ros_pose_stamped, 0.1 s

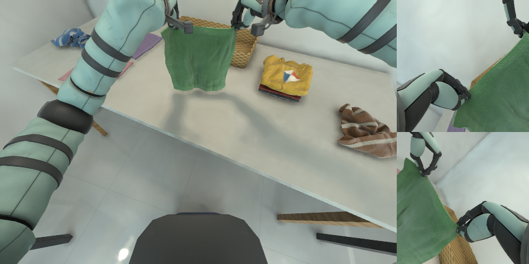R 678 -113 263, 43 20 -88, 79 39 47, 0, tips 13 40 102, 18 48 106, 4 39 101. L 677 67 265, 48 -5 -88, -87 9 -48, 0, tips 11 -43 100, 18 -41 103, 2 -47 105. Base. Head 0 45. Camera 202 -1 467, 51 0 -86, 0 -100 0
right_pose: {position: {x: 0.6775, y: -0.1129, z: 0.2634}, orientation: {x: 0.515, y: 0.822, z: 0.204, w: 0.133}}
right_gripper: {position: 0.0000}
right_thumb: {thumb_x: 0.0125, thumb_y: 0.0403, thumb_z: 0.1016}
right_index: {index_x: 0.0184, index_y: 0.0479, index_z: 0.1058}
right_middle: {middle_x: 0.0036, middle_y: 0.0385, middle_z: 0.1010}
left_pose: {position: {x: 0.6774, y: 0.0672, z: 0.2647}, orientation: {x: -0.648, y: 0.720, z: -0.182, w: 0.166}}
left_gripper: {position: 0.0000}
left_thumb: {thumb_x: 0.0113, thumb_y: -0.0426, thumb_z: 0.1004}
left_index: {index_x: 0.0176, index_y: -0.0409, index_z: 0.1032}
left_middle: {middle_x: 0.0025, middle_y: -0.0472, middle_z: 0.1051}
base: {forward: 0.0000, left: 0.0000, turn_left: 0.000}
head: {pan: -0.001, tilt: 0.780}

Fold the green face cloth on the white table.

right_pose: {position: {x: 0.6545, y: -0.1137, z: 0.2627}, orientation: {x: 0.520, y: 0.822, z: 0.195, w: 0.128}}
right_thumb: {thumb_x: 0.0170, thumb_y: 0.0630, thumb_z: 0.0877}
right_index: {index_x: 0.0156, index_y: 0.0248, index_z: 0.0943}
right_middle: {middle_x: 0.0038, middle_y: 0.0365, middle_z: 0.0999}
left_pose: {position: {x: 0.6545, y: 0.0677, z: 0.2630}, orientation: {x: -0.653, y: 0.718, z: -0.175, w: 0.161}}
left_thumb: {thumb_x: 0.0171, thumb_y: -0.0625, thumb_z: 0.0881}
left_index: {index_x: 0.0157, index_y: -0.0261, index_z: 0.0944}
left_middle: {middle_x: 0.0040, middle_y: -0.0356, middle_z: 0.0992}
base: {forward: 0.0001, left: 0.0001, turn_left: 0.000}
head: {pan: 0.001, tilt: 0.779}
